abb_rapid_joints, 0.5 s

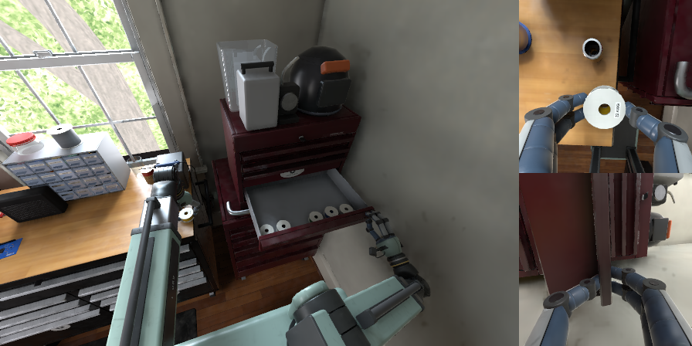R joints 83 61 20 104 -90 -120, 333 -552 963, 98 0 21, -21 0 98, 4, tips 0 -10 144, 12 11 146, -12 11 146. L joints -5 96 64 -1 -88 95, 563 130 935, 14 0 -99, 0 -100 0, 47, tips 0 32 145, 12 -32 146, -12 -32 146. Torso joints 618. Camera 40 -24 1594, 70 -21 -68, -28 -96 0
T_ROB_R: MoveAbsJ [83.4,60.7,20.3,103.9,-90.5,-120.1], vmax, fine, tool0;
T_ROB_R: g_MoveTo 4.0;
T_ROB_R: Set_thumb [0.0,-9.8,144.1];
T_ROB_R: Set_index [11.5,11.2,145.9];
T_ROB_R: Set_middle [-11.5,11.3,145.7];
T_ROB_L: MoveAbsJ [-4.7,96.0,63.7,-0.5,-88.1,94.7], vmax, fine, tool0;
T_ROB_L: g_MoveTo 46.8;
T_ROB_L: Set_thumb [0.0,31.7,145.0];
T_ROB_L: Set_index [11.5,-32.5,146.3];
T_ROB_L: Set_middle [-11.5,-31.9,146.2];
Set_torso [617.7];

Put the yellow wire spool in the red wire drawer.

T_ROB_R: MoveAbsJ [84.4,60.7,18.9,103.1,-91.0,-119.9], vmax, fine, tool0;
T_ROB_R: g_MoveTo 0.0;
T_ROB_R: Set_thumb [0.0,9.1,133.2];
T_ROB_R: Set_index [11.5,-5.7,138.3];
T_ROB_R: Set_middle [-11.5,-4.8,138.1];
T_ROB_L: MoveAbsJ [-4.7,101.9,70.4,-0.5,-94.0,94.6], vmax, fine, tool0;
T_ROB_L: g_MoveTo 31.8;
T_ROB_L: Set_thumb [0.0,8.3,138.1];
T_ROB_L: Set_index [11.5,-12.7,141.4];
T_ROB_L: Set_middle [-11.5,-13.1,141.3];
